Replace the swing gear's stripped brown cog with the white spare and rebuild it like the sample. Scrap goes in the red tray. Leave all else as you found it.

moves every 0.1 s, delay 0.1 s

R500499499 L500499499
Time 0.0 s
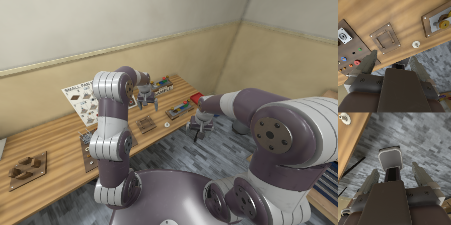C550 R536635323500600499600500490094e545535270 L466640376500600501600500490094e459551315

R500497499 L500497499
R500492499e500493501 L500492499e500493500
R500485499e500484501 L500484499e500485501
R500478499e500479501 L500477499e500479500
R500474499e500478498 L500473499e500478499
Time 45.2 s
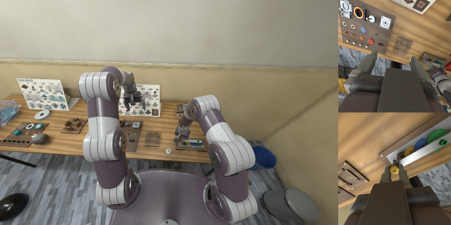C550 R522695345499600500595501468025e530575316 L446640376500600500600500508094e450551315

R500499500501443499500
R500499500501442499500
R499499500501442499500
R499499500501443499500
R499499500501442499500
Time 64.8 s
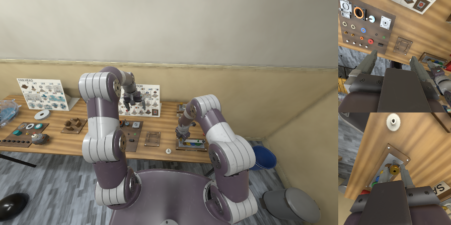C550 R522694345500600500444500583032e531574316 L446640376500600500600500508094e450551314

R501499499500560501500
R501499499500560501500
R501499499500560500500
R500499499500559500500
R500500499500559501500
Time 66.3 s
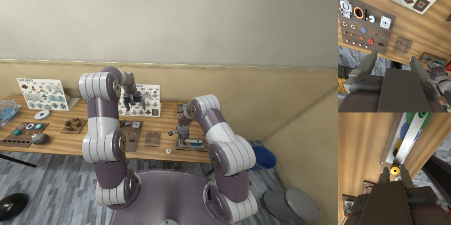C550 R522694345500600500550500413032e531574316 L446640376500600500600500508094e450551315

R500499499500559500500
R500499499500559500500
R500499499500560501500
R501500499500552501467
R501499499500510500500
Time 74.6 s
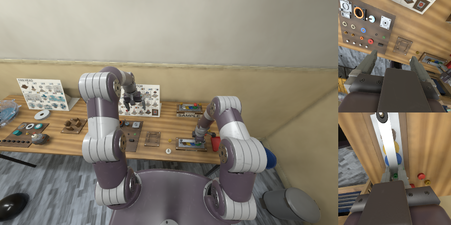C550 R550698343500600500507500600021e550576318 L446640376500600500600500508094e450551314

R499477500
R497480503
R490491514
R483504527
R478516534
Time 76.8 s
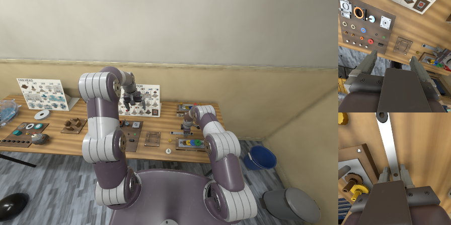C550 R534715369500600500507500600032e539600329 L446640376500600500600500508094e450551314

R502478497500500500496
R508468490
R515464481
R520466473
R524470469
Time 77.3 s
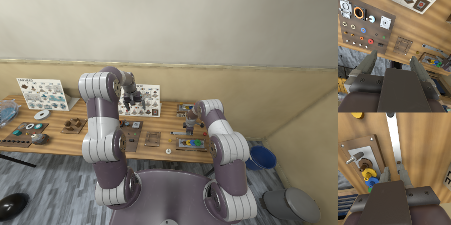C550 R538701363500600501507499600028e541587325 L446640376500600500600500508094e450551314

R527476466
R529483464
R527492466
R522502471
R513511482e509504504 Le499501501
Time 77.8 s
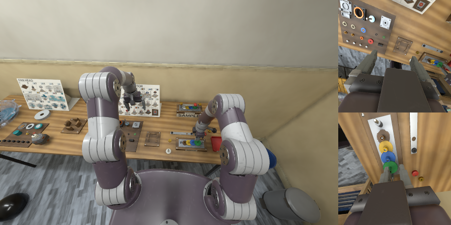C550 R551692346499600501507499600028e550572316 L446640376500600500600500508094e450551315

R506516492
R502514498
R500509499
R500504499
R500501499
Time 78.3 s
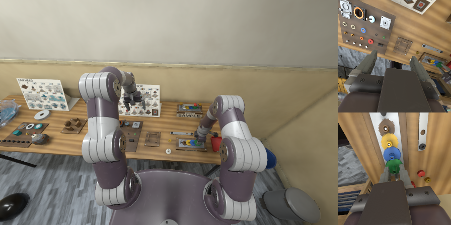C550 R554699343500600500507500600028e552576318 L446640376500600500600500508094e450551314

hold
R500499499500499500472
hold
hold
hold
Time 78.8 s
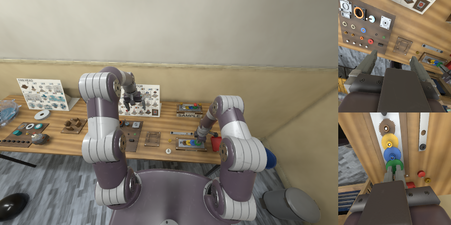C550 R554699343500600500506500600011e552576318 L446640376500600500600500508094e450551314

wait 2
R500489499
R500479500
R500477508
R499482519
R498492533
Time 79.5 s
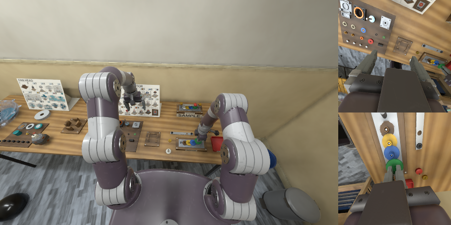C550 R554692345500600500506500600010e552571316 L446640376500600500600500508094e450551315

R498502544
R498511548
R498516548
R498521544
R498526540
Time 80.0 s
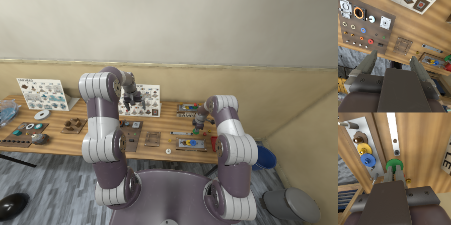C550 R553694367500600499506501600010e551582324 L446640376500600500600500508094e450551314

R498530531
R499530520
R499523509
R500515503
R500507499
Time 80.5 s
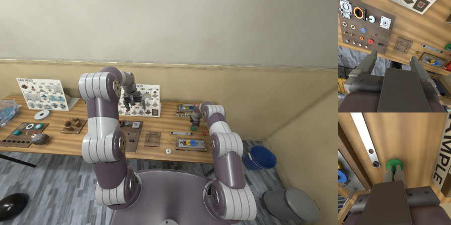C550 R552709381500600499506501600010e550603331 L446640376500600500600500508094e450551314

hold
hold
hold
R500500499500501500515
hold
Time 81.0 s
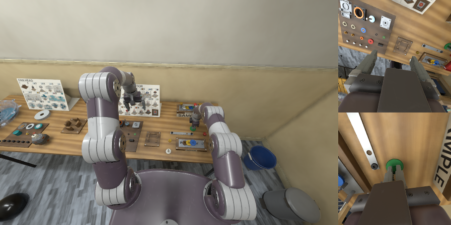C550 R552710382500600500506500600010e551604332 L446640376500600500600500508094e450551314

hold
hold
R501493499
R501483498
R499474491
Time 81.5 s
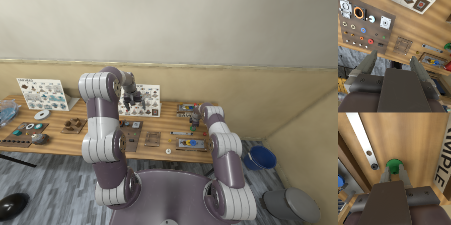C550 R552710381500600500507500600025e550604331 L446640376500600500600500508094e450551314

R496470478
R494471467500500500503
R493477458
R493484454
R492490452
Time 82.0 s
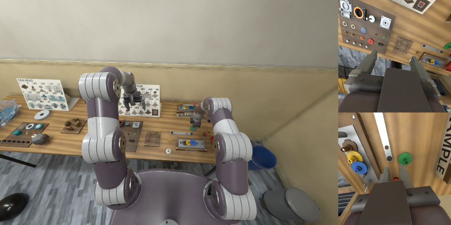C550 R550696369500600501507499600028e549584325 L446640376500600500600500508094e450551314

R492497452
R492504453
R494510462
R496515477
R498515490
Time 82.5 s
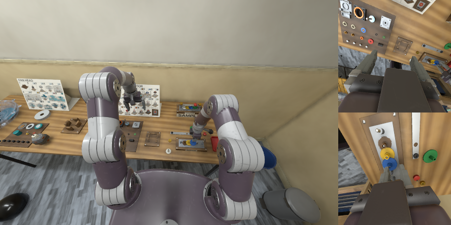C550 R546696346500600501507499600028e546575318 L446640376500600500600500508094e450551315

R500512496
R501507498
hold
hold
R500498500500500500471
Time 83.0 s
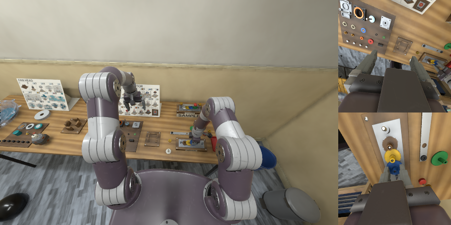C550 R545702343500600500507500600028e546579319 L446640376500600500600500508094e450551314

R500499500
hold
hold
hold
hold
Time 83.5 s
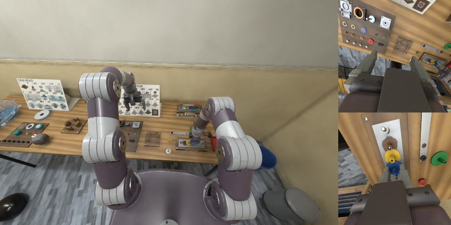C550 R545702344500600500507500600028e546579319 L446640376500600500600500508094e450551314

R500499499
hold
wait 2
R500489499
R500479499
R501474499
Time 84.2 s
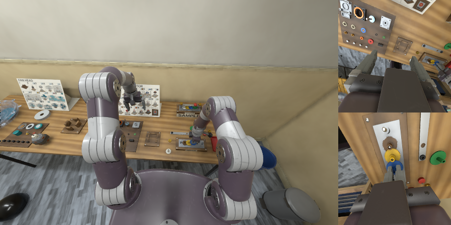C550 R545699343500600500507500600010e546577319 L446640376500600500600500508094e450551314

R502475502
R509486511
R517499523
R522512530
R524519533
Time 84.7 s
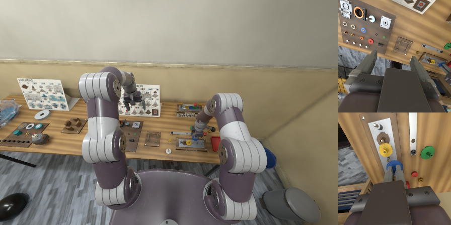C550 R550692351500600499507501600010e549572317 L446640376500600501600500508094e450551315

R524526532
R521529529
R515529521
R510527513
R505521506
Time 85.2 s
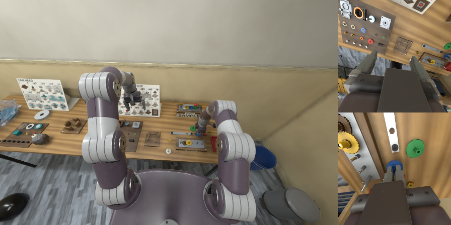C550 R560707365500600499507501600010e556590326 L446640376500600501600500508094e450551314

R502514501
R500506499
hold
hold
hold
R500500499501500500515
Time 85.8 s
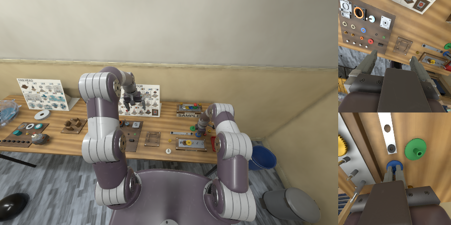C550 R561712366500600500507500600010e557596328 L446640376500600500600500508094e450551314

hold
hold
hold
R499493498
R498482497
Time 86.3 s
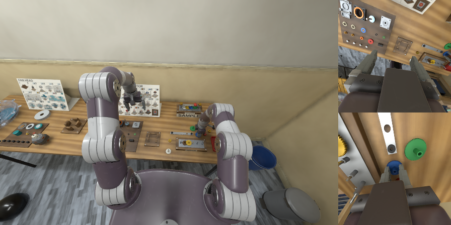C550 R561712366500600500507500600025e557596328 L446640376500600500600500508094e450551314

R491472491
R480468480500499500503
R471471472
R466477467499500500500
R465486465
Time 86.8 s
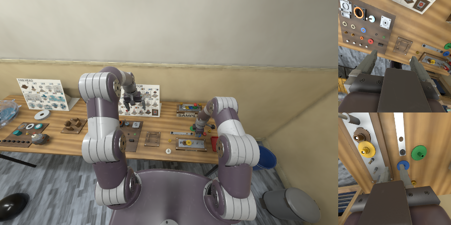C550 R552698357500600501506499600028e551581323 L446640376500600500600500508094e450551314

R464494465
R471503471
R483512483
R493516492
R498513497
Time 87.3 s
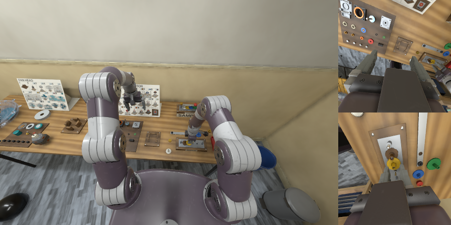C550 R538699344501600500506500600028e541576318 L446640376500600500600500508094e450551315

R500507498
R500502499
hold
hold
R500499499500500500471
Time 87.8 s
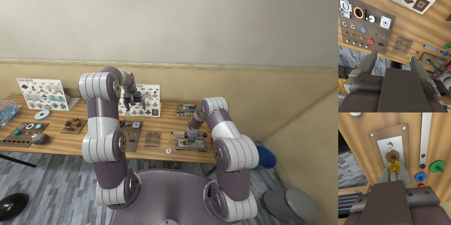C550 R537702344500600500506500600028e540579319 L446640376500600500600500508094e450551315

hold
hold
hold
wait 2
R501489499
R501479499
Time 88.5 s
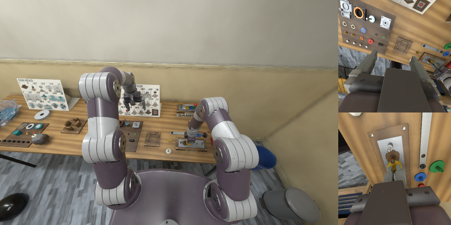C550 R537702344500600500506500600010e540579319 L446640376500600500600500508094e450551314

R500473499
R499473503
R494480516
R490490529
R487500539
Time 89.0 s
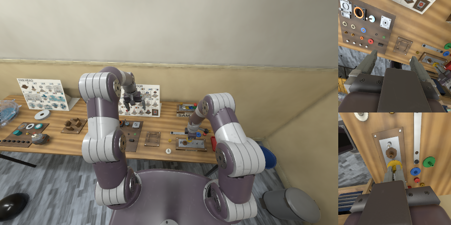C550 R536690347500600500506500600010e540570316 L446640376500600501600500508094e450551315

R485508544
R484513544501500501500
R485517543
R486522541
R487527537
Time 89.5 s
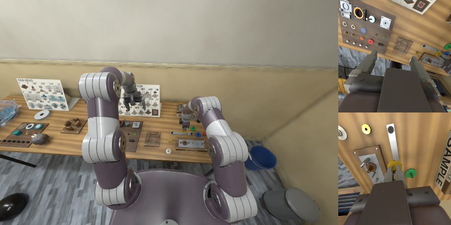C550 R529695370500600499506501600010e536585325 L446640376500600501600500508094e450551314

R491529527
R494528518
R497522509
R499515502
R500507499
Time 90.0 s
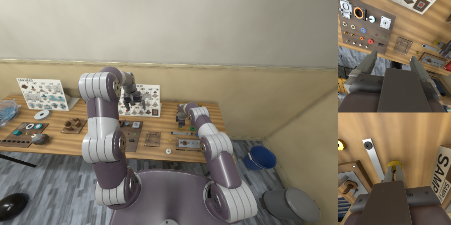C550 R524709383500600499506501600010e534606330 L446640376500600500600500508094e450551314

hold
hold
hold
R501500499500500500515
hold
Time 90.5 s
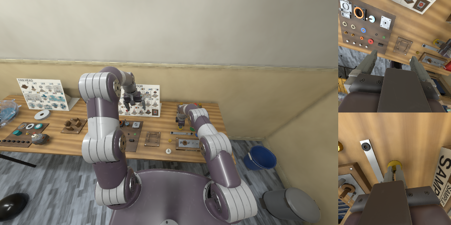C550 R524710383500600500506500600013e534608331 L446640376500600500600500508094e450551314

hold
hold
R500493498
R501483497
R502474489
R504470476
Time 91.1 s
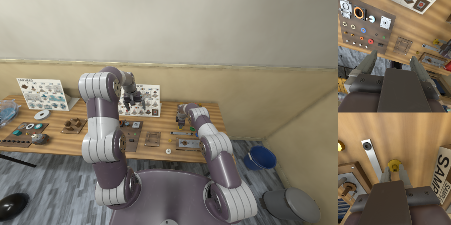C550 R524707383500600500506500600025e534605330 L446640376500600500600500508094e450551314

R506471464500500500503
R507477457
R508484453
R508490451
R508497451
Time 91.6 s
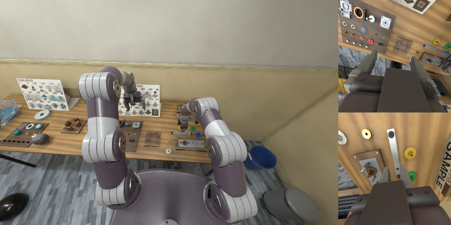C550 R527695365500600501506499600028e535582323 L446640376500600500600500508094e450551314

R508504453
R506511463
R504516479
R502516491
R501512497
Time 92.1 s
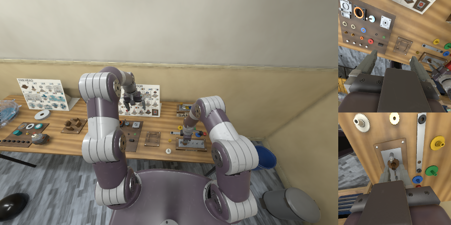C550 R530698345500600501506499600028e535577318 L446640376500600500600500508094e450551315

R500506499
R500502499
hold
hold
R501499499500500500471
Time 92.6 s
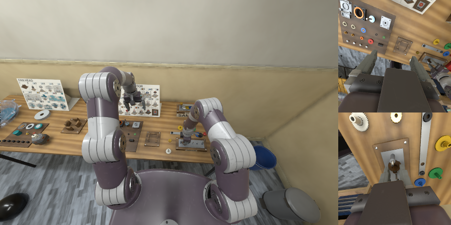C550 R530702345500600500506500600028e535580318 L446640376500600500600500508094e450551314

hold
hold
hold
hold
hold
R500488499
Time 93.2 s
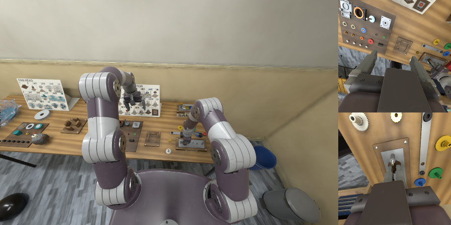C550 R530702344500600500506500600010e535580318 L446640376500600500600500508094e450551314

R500476499
R501469499
R505468499
R520473500
R536481500
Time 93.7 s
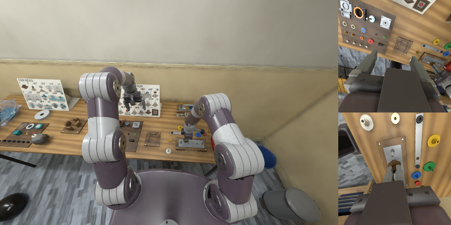C550 R532689345500600501506499600010e537570314 L446640376500600500600500508094e450551315

R548489499
R554494499
R557499499
R556502499
R556504499
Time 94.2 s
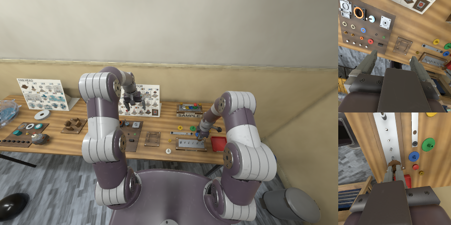C550 R558685345499600500506500600010e553566311 L446640376500600500600500508094e450551315

R556506500
R555508500
R555511499
R553514499
R550518500
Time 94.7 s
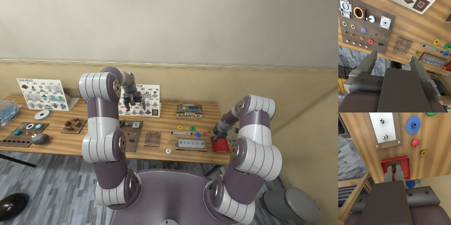C550 R586689344499600500506500600010e571571312 L446640376500600500600500508094e450551315

R537520499
R521519499
R509511500
R502503499
hold
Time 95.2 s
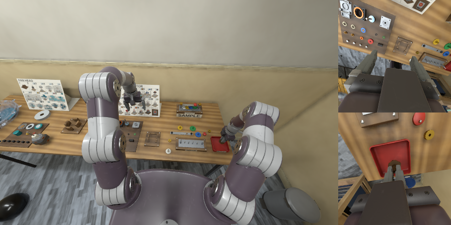C550 R600697345499600500506500600010e582581313 L445640376500600500600500508094e450551314

hold
R498511498
R497521497
R497522497
R497517497
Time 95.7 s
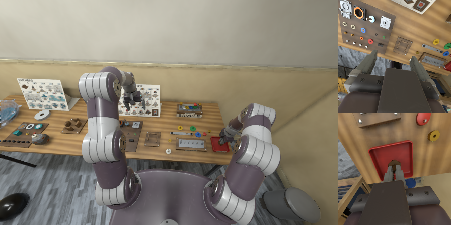C550 R599703344499600500506500600010e582584314 L445640376500600500600500508094e450551315

R498512497
R498507497
R499503499
hold
hold
